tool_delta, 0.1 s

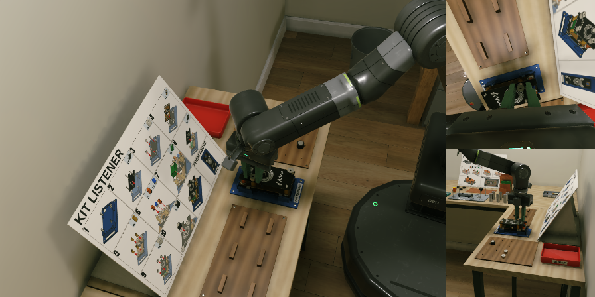R 4 929 660, 0 100 0, -87 0 49, 21. Camera 995, -6 78 63, 100 8 0

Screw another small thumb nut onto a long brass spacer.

R495500480500500494500
